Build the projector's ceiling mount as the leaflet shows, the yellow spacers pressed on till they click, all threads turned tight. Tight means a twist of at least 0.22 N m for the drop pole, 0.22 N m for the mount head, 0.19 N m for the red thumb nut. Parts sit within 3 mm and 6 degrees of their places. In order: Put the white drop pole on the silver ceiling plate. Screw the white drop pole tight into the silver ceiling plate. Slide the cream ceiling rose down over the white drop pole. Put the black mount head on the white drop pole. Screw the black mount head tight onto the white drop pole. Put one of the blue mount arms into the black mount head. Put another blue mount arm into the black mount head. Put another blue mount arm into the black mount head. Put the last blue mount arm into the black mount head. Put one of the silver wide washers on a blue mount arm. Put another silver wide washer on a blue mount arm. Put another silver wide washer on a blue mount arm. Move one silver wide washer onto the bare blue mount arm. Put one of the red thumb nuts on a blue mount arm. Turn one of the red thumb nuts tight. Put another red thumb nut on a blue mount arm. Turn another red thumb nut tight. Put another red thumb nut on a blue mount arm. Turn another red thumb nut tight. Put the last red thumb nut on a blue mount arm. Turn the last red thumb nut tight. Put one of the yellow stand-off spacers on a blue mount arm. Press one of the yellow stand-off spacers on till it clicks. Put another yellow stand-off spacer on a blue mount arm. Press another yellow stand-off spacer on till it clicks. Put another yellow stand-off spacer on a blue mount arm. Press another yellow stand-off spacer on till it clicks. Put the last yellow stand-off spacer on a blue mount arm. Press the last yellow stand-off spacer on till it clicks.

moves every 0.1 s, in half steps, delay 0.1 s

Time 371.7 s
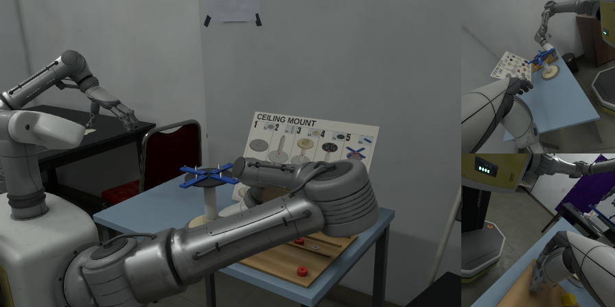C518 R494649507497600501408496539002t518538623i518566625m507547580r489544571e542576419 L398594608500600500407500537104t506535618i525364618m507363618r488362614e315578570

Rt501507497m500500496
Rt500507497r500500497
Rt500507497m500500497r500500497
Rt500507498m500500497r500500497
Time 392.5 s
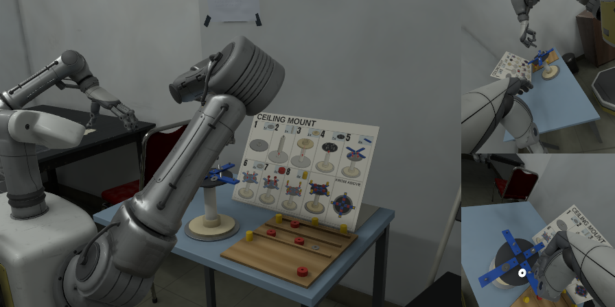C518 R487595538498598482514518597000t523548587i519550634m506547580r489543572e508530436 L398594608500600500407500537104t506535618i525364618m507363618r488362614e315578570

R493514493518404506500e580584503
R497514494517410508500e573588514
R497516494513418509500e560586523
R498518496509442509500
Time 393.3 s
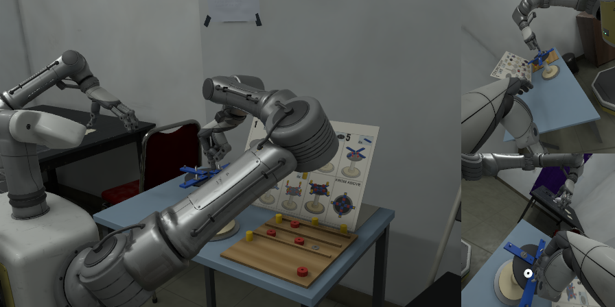C518 R485602538500600500426500568000t522548587i519550634m506547580r489543572e529554438 L398594608500600500407500537104t506535618i525364618m507363618r488362614e315578570

hold
R500500498
hold
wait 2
R500508496
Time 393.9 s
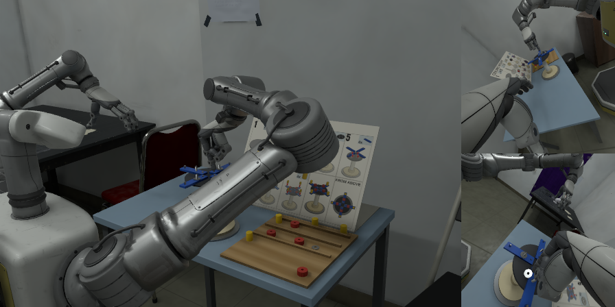C518 R485602538500600500426500568000t522548587i519550634m506547580r489543572e529555439 L398594608500600500407500537104t506535618i525364618m507363618r488362614e315578570

R500520498
R500524498
R500518498
R498514496
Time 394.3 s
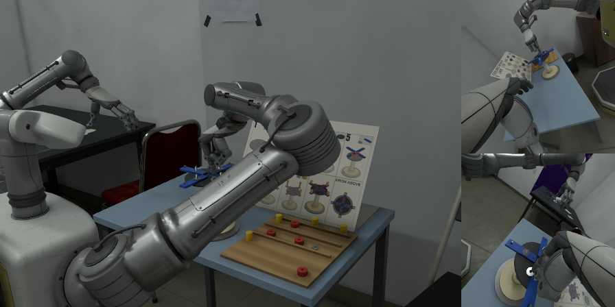C518 R485606538500600500426500568000t522548587i519550634m506547580r489543572e530556439 L398594608500600500407500537104t506535618i525364618m507363618r488362614e315578570

R498510496
R500506496
hold
Ri500503501
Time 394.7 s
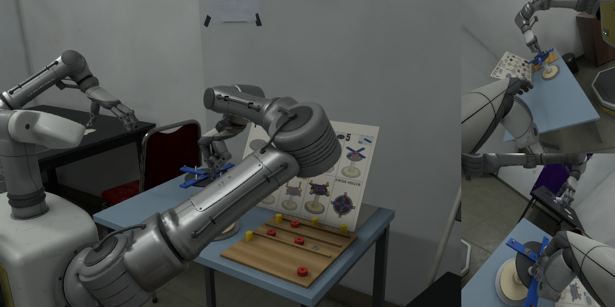C518 R485607538500600501426500568000t522548587i519550634m506547580r489543572e531557439 L398594608500600500407500537104t506535618i525364618m507363618r488362614e315578570

hold
Ri499503501
Ri499504501
hold
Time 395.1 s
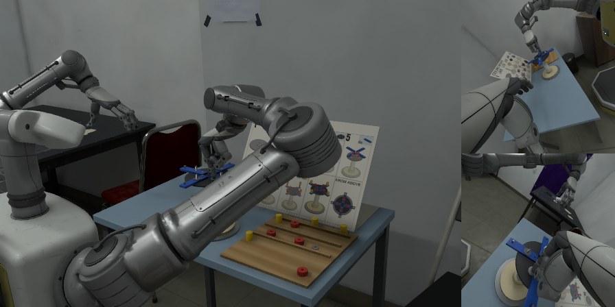C518 R485607538500600501426500568000t522548587i519550634m506547580r489543572e531557439 L398594608500600500407500537104t506535618i525364618m507363618r488362614e315578570

Ri499504501
hold
R500500496i499505502
R501498494
Ri499505502
R501502492
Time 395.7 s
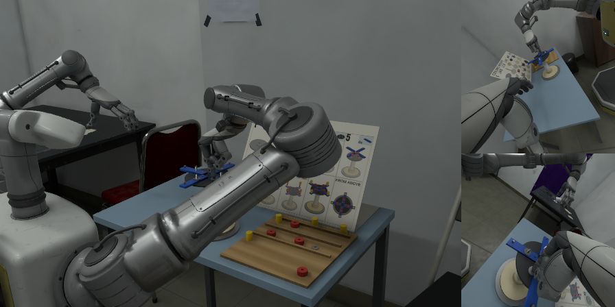C518 R485607538500600500426500568000t522548587i519552634m506547580r489543572e531557438 L398594608500600500407500537104t506535618i525364618m507363618r488362614e315578570

R499504494
R500506496
R500506498e497498506
R502506496
